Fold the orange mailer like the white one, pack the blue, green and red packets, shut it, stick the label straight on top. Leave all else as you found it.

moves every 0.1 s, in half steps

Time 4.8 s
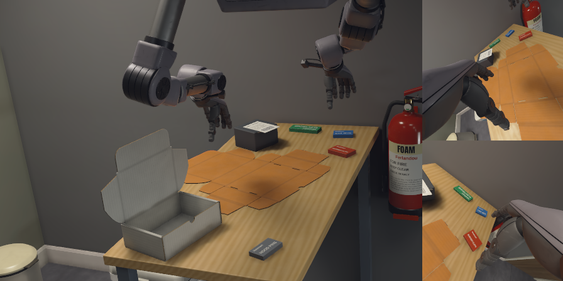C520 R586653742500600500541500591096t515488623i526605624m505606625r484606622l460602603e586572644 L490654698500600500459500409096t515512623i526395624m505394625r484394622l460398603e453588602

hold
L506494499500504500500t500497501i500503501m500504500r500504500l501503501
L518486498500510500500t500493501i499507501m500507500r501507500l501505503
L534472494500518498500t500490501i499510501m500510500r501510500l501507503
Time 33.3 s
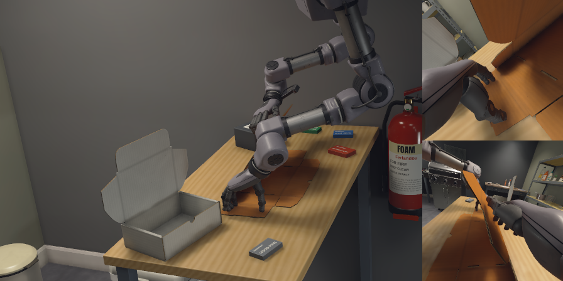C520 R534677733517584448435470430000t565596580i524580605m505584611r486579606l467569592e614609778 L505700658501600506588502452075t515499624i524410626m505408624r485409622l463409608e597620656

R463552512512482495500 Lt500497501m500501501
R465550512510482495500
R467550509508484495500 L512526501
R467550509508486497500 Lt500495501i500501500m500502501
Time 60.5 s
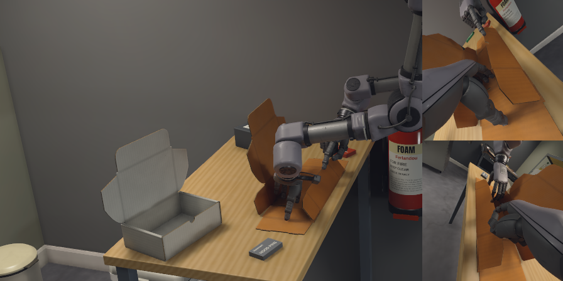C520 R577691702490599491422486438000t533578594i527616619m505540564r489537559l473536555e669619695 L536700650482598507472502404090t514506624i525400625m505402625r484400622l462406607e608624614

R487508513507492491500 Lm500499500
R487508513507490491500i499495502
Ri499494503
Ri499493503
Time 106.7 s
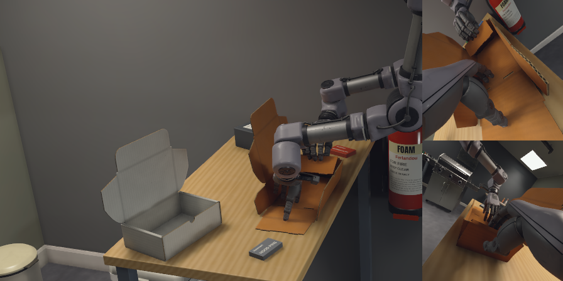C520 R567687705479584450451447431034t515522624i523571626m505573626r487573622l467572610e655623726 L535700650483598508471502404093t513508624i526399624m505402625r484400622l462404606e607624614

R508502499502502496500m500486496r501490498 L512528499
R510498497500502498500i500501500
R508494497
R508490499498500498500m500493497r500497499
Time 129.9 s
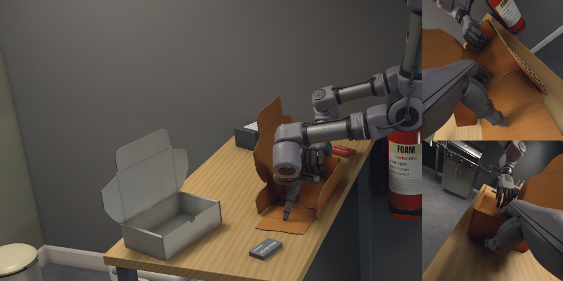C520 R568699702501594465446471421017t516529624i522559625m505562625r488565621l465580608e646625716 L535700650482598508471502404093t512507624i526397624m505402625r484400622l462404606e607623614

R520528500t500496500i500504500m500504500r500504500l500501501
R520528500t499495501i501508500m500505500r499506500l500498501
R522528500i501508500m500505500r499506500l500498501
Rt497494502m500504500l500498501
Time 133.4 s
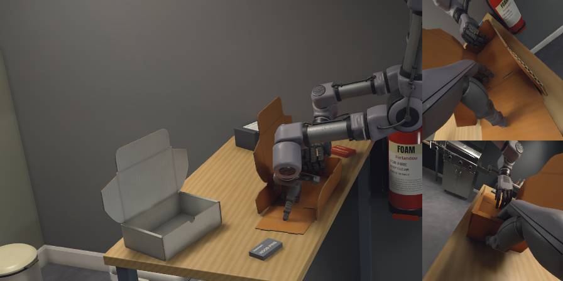C520 R568696703504594465444473421005t516535624i521554624m505556624r488561621l466576609e646625716 L535700650482598508471503404093t512508624i526398624m505402625r484400622l462404606e607624614

Rr500498500l497498500
Rr500498499l497497500
Rr500498499l497497500
Rl496497500
Rr500499500l496497500
Rl496497501
Rl496498501
Rt506530485r500498500l495498500
R501504494t503518493i500495497m500498499r500499500l498498500
R505520489t500502500i500499500m500499500r500500499l500499500
R509530487t500499500i500501500m500501500r500501500l500501500
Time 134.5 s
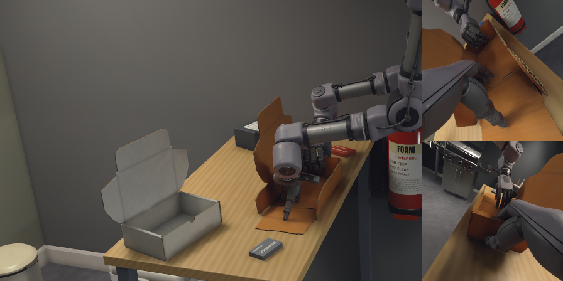C520 R568697703503594465445472421007t516533624i521554624m505556624r488559621l466575609e646625716 L535700650482598508471503404093t512508624i526398624m505402625r484400622l462404606e607623614

R515534486r500502500
R517532492t500503499i500502500m500502500l500501500
R519530494t500504499m500502500r500502500
R519532492t500500499i500504500m500505500r500505500l500502500
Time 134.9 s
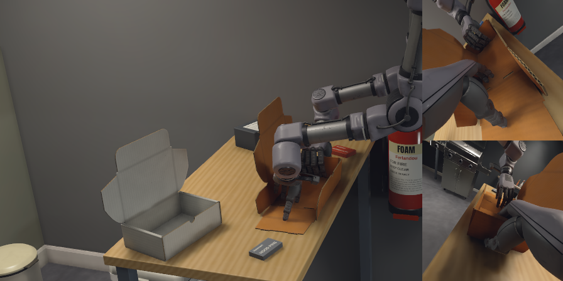C520 R568699702501594466445472421013t516529624i521556624m505559624r488562621l465579608e646625715 L535700650482598508471503404093t512508624i526398624m505402625r484400622l462404606e607623614

R519532492t500497500i501511500m500509500r499507501l499503501
Rt499495501i501513501m500508501l500501501
Ri501509501m500504501l500500501
Rt498494502i500503501l501496501
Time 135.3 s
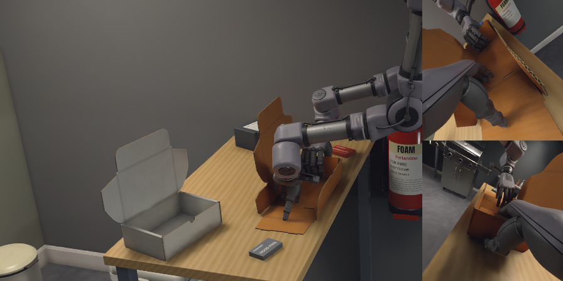C520 R568699702501594467445472421025t516529623i522569625m505568625r487569622l464585609e646625715 L535700650483598508471503404093t512508624i526398624m505402625r484400622l462404606e607623614

Rt499501501i500496500m500498500r500499500
Rt499502500i500495499l501497501
Rl501497501
Rt499503500r500498500
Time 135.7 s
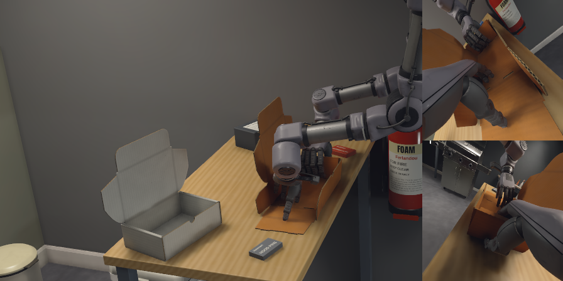C520 R568699702501594467445473421022t516529623i522565625m505566625r487569622l464584609e646625715 L535700650483598508471503404093t512508624i526398624m505402625r484400622l462404606e607623614

R517522494i500499500l500498501
R514506499
R508492503r500498499
R505488506t500505500i500499500l500499500
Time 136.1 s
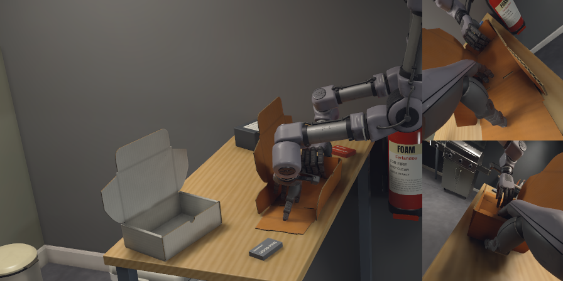C520 R568698702502594466445473421022t515528623i522564625m505566625r487568622l464584609e646625715 L535700650482598508471502404093t512507624i526397624m505402625r484400622l462404606e607624614

R503488506t501506499i500498500m500498499
R502492504t501507498i500497499m500497499
R502496502t501508498i500497499m500497499l500499500
Rt501509498i500497499m500497499
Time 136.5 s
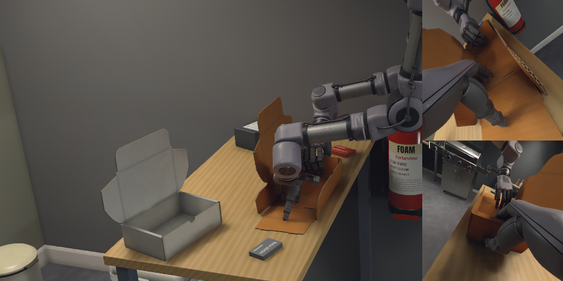C520 R568697703503593464444472422017t515531623i522562624m505564625r487567621l464583609e646625716 L535700650482598508471502404093t512508624i526397624m505402625r484400622l462404606e607624614

Rt501509498
Rt501510497i500497499m500497499l500499500 L510530497
Rt501511497i500496500
Rt502512496i500496499r500499500l500498500
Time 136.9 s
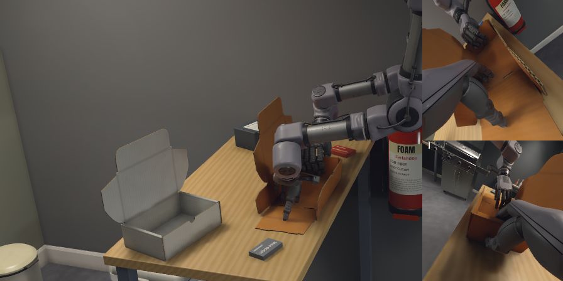C520 R568696703503593464444472422014t515532623i522560624m505563624r487566621l465582609e646625716 L535700650482598508471503404093t512508624i526398624m505402625r484400622l462404606e607623614

Rt502514496i500496499m500497500
R502498498t502515496i500496499r500499500l500498500
Rt502516495i500496499m500497500r500499500l500498500
R500498498t502518494i500495499m500497499r500498500l500498500
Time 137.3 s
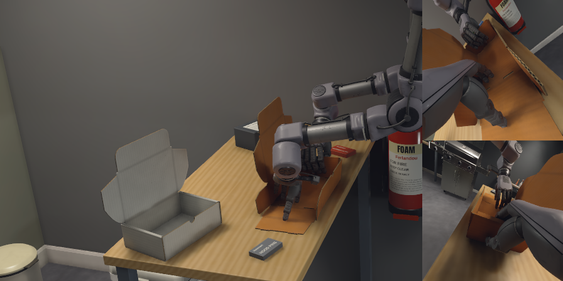C520 R568696703503593464444472422011t515533623i521558624m505560624r488565621l465580609e646625716 L535700650482598508471503404093t512508624i526398624m505402625r484400622l462404606e607623614

Rt503519493i500494498m500496499l500498500
Rt503520492r500498500l500498500
Rt503522492i500495498r500498500l499497500
Rt503523491m500498499l499497500
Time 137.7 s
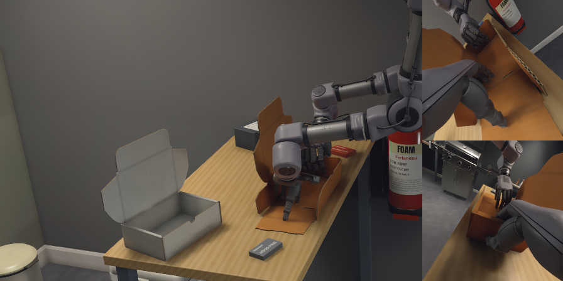C520 R568696703503593465444472422007t515534623i521555623m505558624r488563621l465579609e646625716 L535700650482598508471503404093t512508624i526398624m505402625r484400622l462404606e607623614

Rt503524490i500494498m500498499r500498500l499497500
Rt504525490m500497499r500498499l499497500
Rt504526489i499493498r500498499l499497500
Rt504527488i499492497m500496499r500498500l499497501
R498496496t504528488l498497501
Rt505529487i499491497r500498500l498497500
Rr500498499l498498500
Rr500497499l498498500
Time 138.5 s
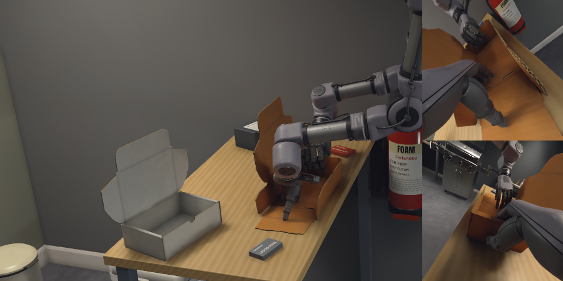C520 R568696703504594465444473422005t515535624i521554624m505557624r488560621l466575609e646625716 L535700650482598508471503404093t512508624i526398624m505402625r484400622l462404606e607623614

Rl497498500
Rr500498500l497498500
Rt505530486l497498500
Rr500497499l497498500
Rl496498500
Rl496498500
R502504496t503519493i500495498m500498499r500498499l498499500
R508520495t500503499i500499500m500499500r500499500
R514532497t500499500i500501500m500501500r500501500l500501500
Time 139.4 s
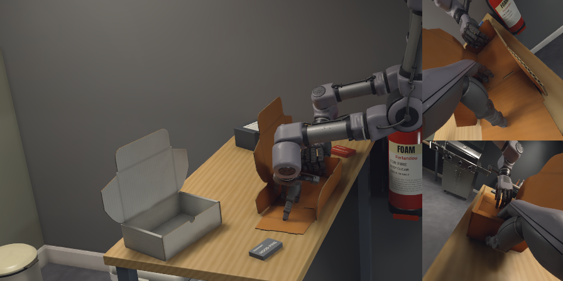C520 R568697703502593465445472422007t515534624i521555624m505557624r488559621l466577608e646625716 L535700650482598508471503404093t512508624i526398624m505402625r484400622l462404606e607623614

R518536496
R520534496t500501500i500501500m500502500r500502500l500499500
R522532500t501502499i500501500m500502500r500502500l500499501
R524532499t500499499i500504500m500504500r500504500l500501501 L512530497
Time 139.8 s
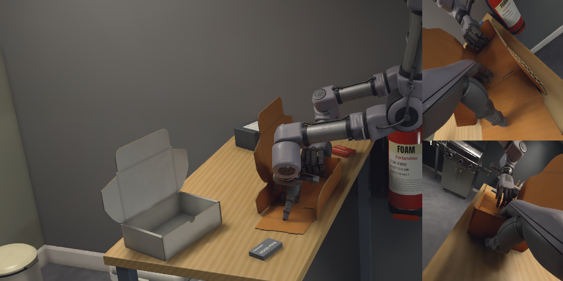C520 R568699703500594466446471421012t515531624i521557624m505559624r488562621l465582608e646625716 L535700650482598508471502404093t512508624i526397624m505401625r484400622l462404606e607623614

R524532498t500495500i501510500m500507500r499507500l500499501
R524532498t500493501i501511501m500507501l500498501
Rt500492502i501507501r500503500l500498502 L512528497
Rt500492502
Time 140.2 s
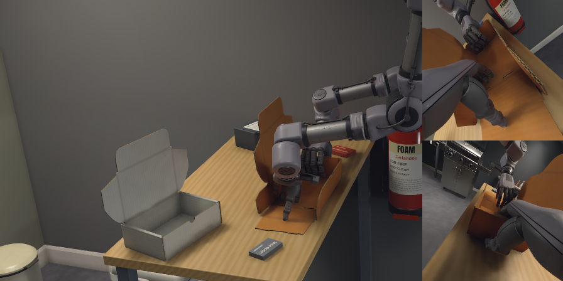C520 R568699703499594467446472421022t515530623i522567625m505567625r487568621l464586608e646625715 L535700650482598508471502404093t512508624i526397624m505401625r484400622l462404606e607623614

Rt500491502m500501500l501496502
Rt500491502i500501500
Rt500498501i500499500m500499500r500497500l501497501
Rt500502500i500497499m500498499r501494500
R526524499491504489500l500498501
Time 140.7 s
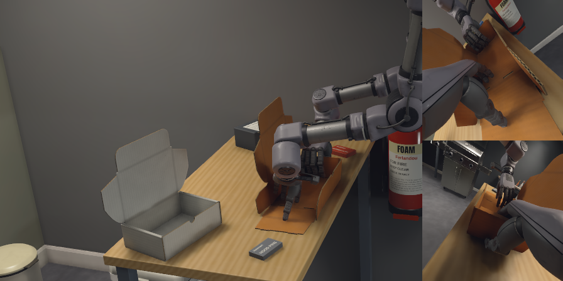C520 R568699702500594467446472421021t515530623i522566624m505566625r488564621l463587609e646625715 L535700650482598508471502404093t512508624i526397624m505401625r484400622l462404606e607623614

R526502499488504483500i500498500m500499500
R528488499486504479500t501502500
R526490499486504481500l501497501
R522498502488504485500t501505500i500499500m500498500r500499500
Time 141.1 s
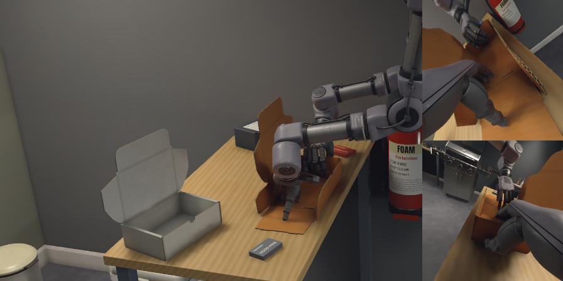C520 R571696701509592461443472423020t515529623i522564625m505565625r488564622l464587609e647625716 L535700650482598508471502404093t512507624i526397624m505401625r484400622l462404606e607624614

R520512502l500499500
R523524504t501503500m500499500
R524528501t501501500
R526530501t501500500i500501500l501496501 L512530499
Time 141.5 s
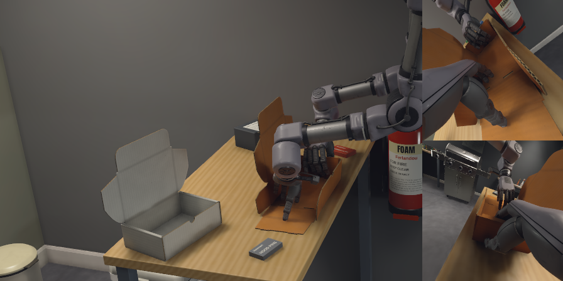C520 R571697701508591460443472423019t515529624i522564625m505564625r488564622l463590608e646625717 L535700650482598508471502404093t512507624i526397624m505401625r484400622l462404606e607623614

R526532501t500499500
R528532503i500502500m500501500
hold
Rt500501500
Rt500500501
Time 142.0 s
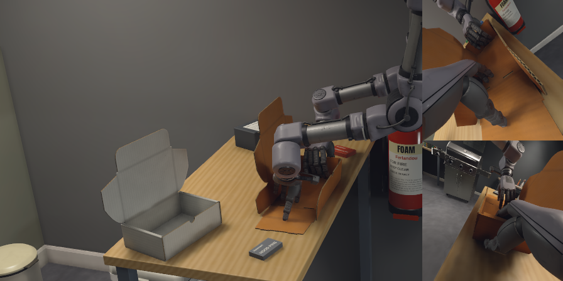C520 R571698701507592461444472422023t515527624i522566625m505564625r488564622l463589608e646625716 L535700650482598508471502404093t512507624i526397624m505401625r484400622l462404606e607623614

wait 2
Rt500500499
R525518507t500506498i500498500m500499500
R513504511495506492500t501507498i500497500
R505492512497506494500
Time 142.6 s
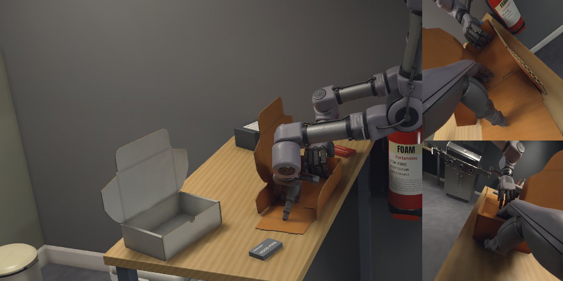C520 R571698701507592462444472422021t515528624i522564625m505564625r488565622l463588608e647625716 L535700650482598508471502404093t512507624i526397624m505401625r484400622l462404606e607624614

R501488512t501506499i500498500m500499500r500497499l501496501
R501488510496504496500t501507498i500498499m500498499
R501492506t501508498i500497499
R502498504t501508498m500498499l500498500
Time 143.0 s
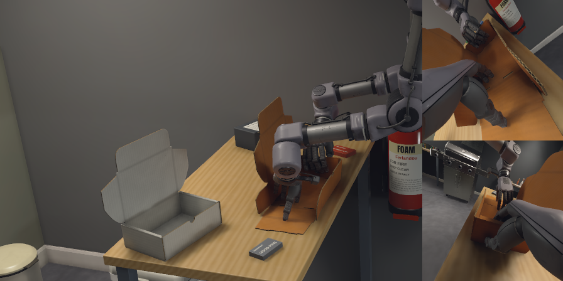C520 R571695702508592461443472423015t515532623i522561624m505562624r488564622l464585609e647625717 L535700650482598508471503404093t512508624i526397624m505401625r484400622l462404606e607624614

Rt501508498i500498500m500498500
Rt501509498i500498500m500498500r500497499
Rt501510497i500497500m500497500l500498500
Rt501512496i500497499m500497499
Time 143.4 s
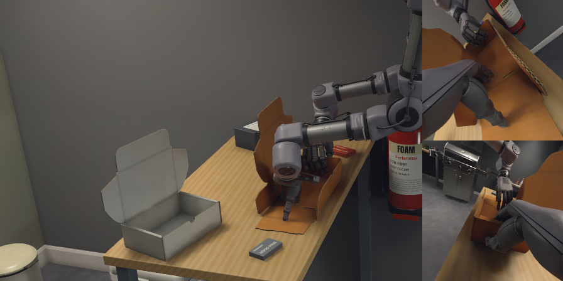C520 R571695702508592461442472423011t515533623i522559624m505561624r488563622l464583609e647625717 L535700650482598508471503404094t512508624i526398624m505401625r484400622l462404606e607623614

Rt501513496i500496499m500497499l500497501
Rt501515495i500496499m500497499
Rt502515495r500498499
Rt502517494m500497499l500499500
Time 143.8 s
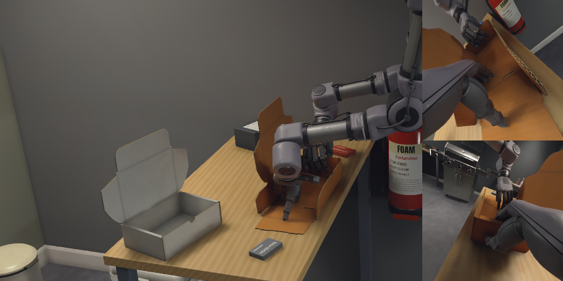C520 R571695702509592461443472423008t515534623i521556624m505559624r488562621l464583609e647625717 L535700650482598508471503404094t512508624i526398624m505401625r484400622l462404606e607623614

Rt502518494i500496499
Rt502519493i500496498m500497499
Rt502520492i500495498l500497500
R502498500t503521492m500497499r500499500l500497501
R500498500t503522491i500494498m500496499l500497501
Rt503523491r500498500l500497500
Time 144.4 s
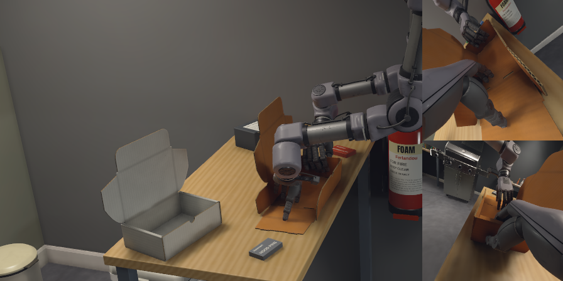C520 R571695702509592461443473423006t515535623i521555624m505557624r488561621l465581609e647625717 L535700650482598508471503404094t512508624i526398624m505401625r484400622l462404606e607623614

Rt503525490i499493498m500496499l499498500
Rt504526489i499492497m500495498r500498499l499498500
Rt504527488i499491497m500494498r500497499l499497500
Rt504528487i499490496l499497500
Rt504529487l499497500
Rm500494497l499497500
Rl499497500
R502500500l499497500
R504508500t505529486r500497499l498497500
R508516499l498497501
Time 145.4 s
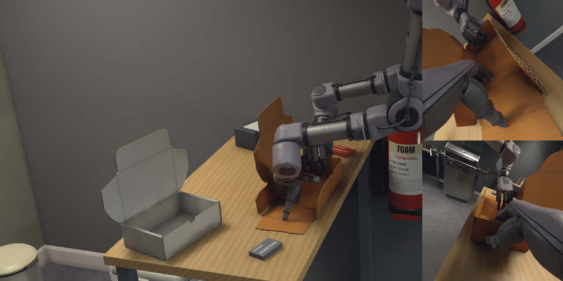C520 R571696702508592461443472423005t515536623i521555624m505557624r488560621l466578609e646625717 L535700650482598508471503404094t512508624i526398624m505401625r484400622l462404606e607623614

R510522497l498497501
R512528497t504528487m500493497l498497501
R514530497t503527487i499489495
R515532494
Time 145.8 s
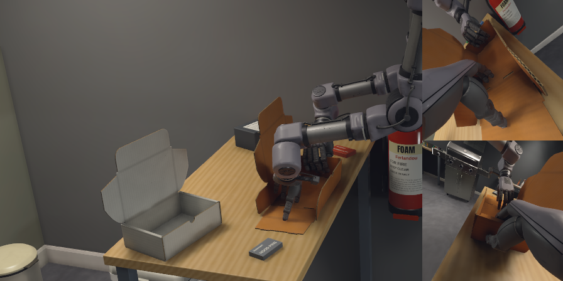C520 R571696703507592462444472422004t516537622i521556624m505557624r488560621l465580609e647624717 L535700650482598508471503404094t512508624i526398624m505401625r484400622l462404606e607623614

hold
R515530494
hold
L512528495
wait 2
R515532494t501519493i499491497m500495498r500498499l500497501
R517534494t500505498i500497499m500498499r500499500l500499500
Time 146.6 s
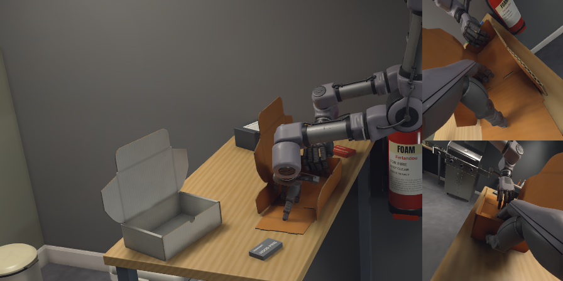C520 R571697703506592463445472421004t517538622i521556624m505558625r488561621l465581609e647625717 L535700650482598508471503404094t512508624i526398624m505401625r484400622l462404606e607623614

R517534494t500499500i500501500m500501500r500501500l500499500
R519534494l500499500
Rt501502499i500502500m500502500r500502500 L512528497
R520526500t501503499i500502500l500498501
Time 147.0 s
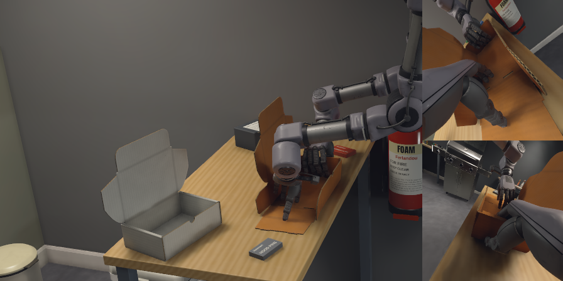C520 R570698702505593463445472422011t516532623i521557624m505559625r488562621l464586607e647625716 L535700650482598508471502404093t512508624i526397624m505401625r484400622l462404606e607624614

Rl500498501
Rt501504499
Rt499497501i500504501m500501500l502492502
Rt499500501i500501501r500497500l502492502
